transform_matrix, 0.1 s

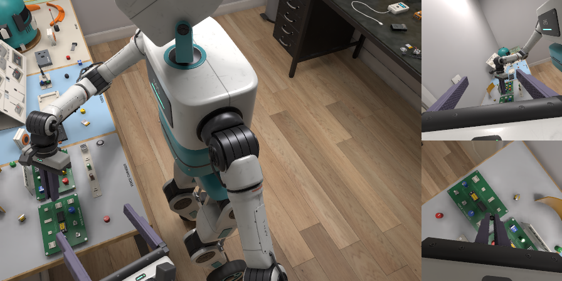R 511 -37 853, 23 24 -94, 71 -70 0, 11. L 368 291 1171, 29 -95 -7, -91 -26 -32, 128. Base. Camera 294 647 1814, -26 -57 -78, -92 40 2
right matrix: 0.662 0.713 0.231 0.511 0.671 -0.701 0.241 -0.037 0.333 -0.005 -0.943 0.853; gripper: 0.011
left matrix: -0.284 -0.914 0.291 0.368 -0.156 -0.256 -0.954 0.291 0.946 -0.316 -0.070 1.171; gripper: 0.128
base: 0.000 0.000 0.000

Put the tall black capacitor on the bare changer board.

right matrix: 0.660 0.712 0.240 0.541 0.670 -0.702 0.242 -0.033 0.341 0.001 -0.940 0.841; gripper: 0.000
left matrix: -0.284 -0.913 0.293 0.368 -0.156 -0.257 -0.954 0.291 0.946 -0.317 -0.070 1.171
